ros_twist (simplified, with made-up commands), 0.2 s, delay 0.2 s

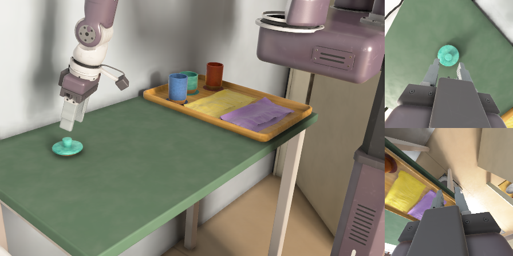R 304 -372 172, 1 0 -100, -60 -80 0, 30. L 467 409 86, 25 14 -96, 48 -88 0, 46. Base. Camera -287 925 480, 55 -72 -41, -77 -63 6

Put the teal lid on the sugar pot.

right_twist: {linear: {x: 0.000, y: 0.000, z: 0.000}, angular: {x: 0.00, y: 0.00, z: 0.00}}
right_gripper: {position: 0.030}
left_twist: {linear: {x: 0.019, y: 0.013, z: -0.089}, angular: {x: 0.00, y: 0.00, z: 0.00}}
left_gripper: {position: 0.046}
cmd_vel: {linear: {x: 0.000, y: 0.000}, angular: {z: 0.00}}
